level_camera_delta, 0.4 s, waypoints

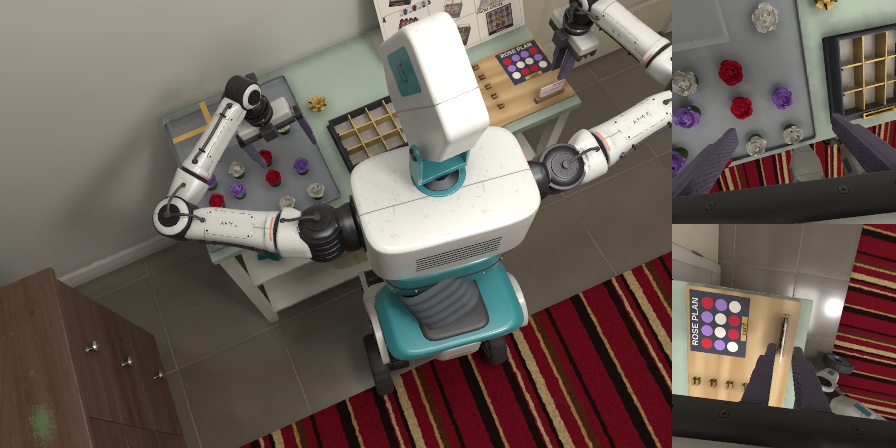R 432 1334 972, 0 100 0, 39 0 -92, 22. L -263 1307 764, 19 98 0, 92 -18 34, 128. Base. Camera 1461, -10 92 39, 99 11 0

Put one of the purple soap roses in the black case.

R500500500 L516497521500511521500 B500500500
